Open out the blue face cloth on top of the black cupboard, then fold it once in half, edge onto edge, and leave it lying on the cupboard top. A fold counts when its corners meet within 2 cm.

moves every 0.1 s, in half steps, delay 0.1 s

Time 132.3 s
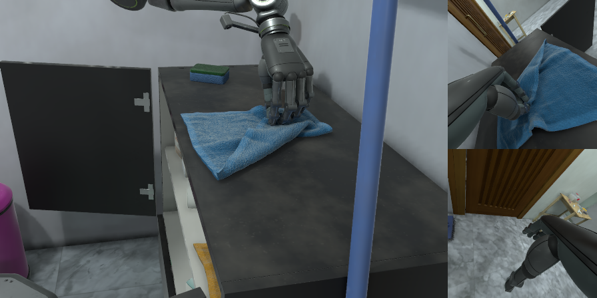C527 R433569219500600500588500453114t518487647i525624648m505625649r485625645l467623622e334527268 L525581452501600496471505596003t518456648i525435650m505435650r485434645l467432630e443524511

Lt500493499i500508498m500506499r500505500l501505500
Lt500495499i500505499m500504499r500505500l500505500
Lt501484495i499510497m500505498r500505500l500504500
Lt503472489i498516494m501507496
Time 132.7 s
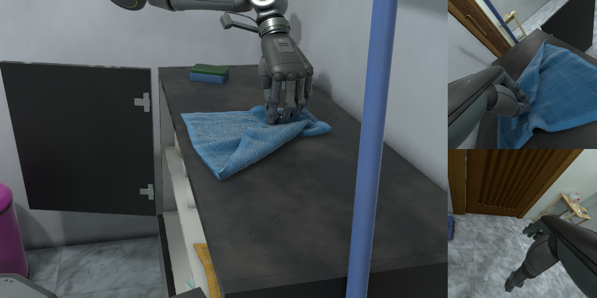C527 R433569219500600500588500453114t518487647i525624648m505625649r485625645l467623622e334527268 L525581452501600496471505596000t518455649i525438650m504439650r485440645l467438630e443524511

Lt504464484i498521491m501509495
L500492500
L501480498
L502464494
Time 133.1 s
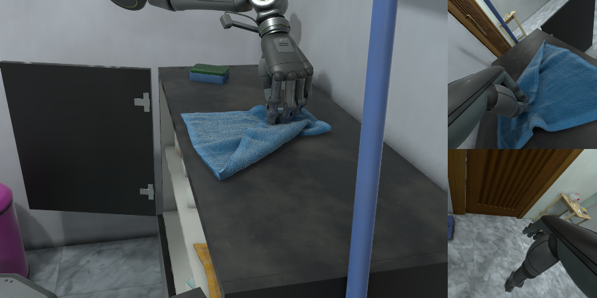C527 R433569219500600500588500453114t518487647i525624648m505625649r485625645l467623622e334527268 L526580452501600496471505596000t517453649i523438650m504439649r485443645l467440630e443524511

L503452492
L502460494
hold
hold
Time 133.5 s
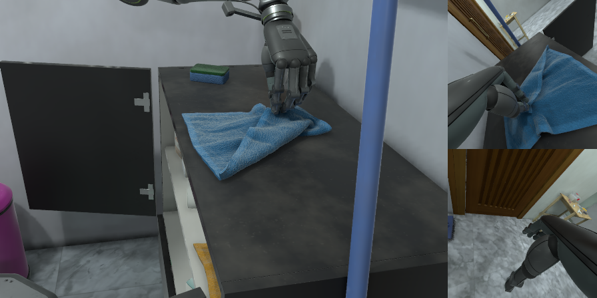C527 R433569219500600500588500453114t518487647i525624648m505625649r485625645l467623622e334527268 L526574451501600496471505596000t517453649i523438650m504439649r485443645l467440630e445522512

hold
L497510503
L494522504
L492530504
L493530502498500499500
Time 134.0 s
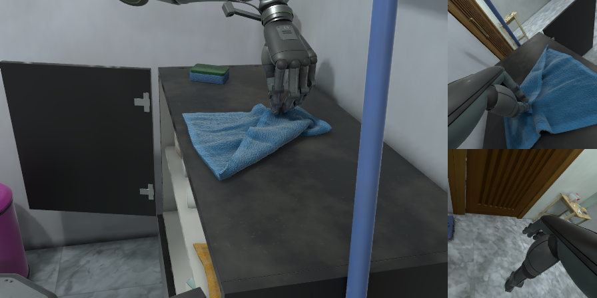C527 R433569219500600500588500453114t518487647i525624648m505625649r485625645l467623622e334527268 L526575451501600496471505596000t517453649i523438650m504439649r485443645l467440630e444522512

L495528502
L497524501t505467485
L498514499t503478491i501511496m501501498r499494501l499494501
Lt502500497i502494499m500489500r499484501l499488501
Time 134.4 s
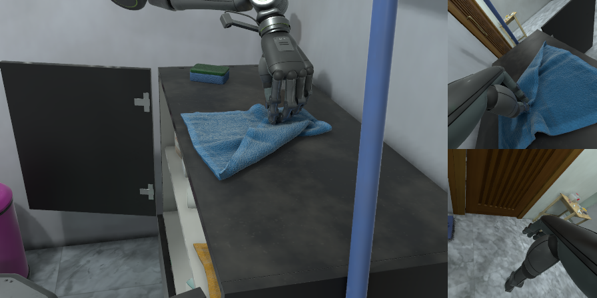C527 R433569219500600500588500453114t518487647i525624648m505625649r485625645l467623622e334527268 L525580452501600495471505596000t517453649i523438650m504439649r485443645l467440630e443524511

Lt501517500i501483500m500480500r500480501l499479500
Lt500521500i500482499m500481500r501481499l500485500
Lt500521501i500481499m500484500l501492499
Lt500515500i500487498m500490500l501494499
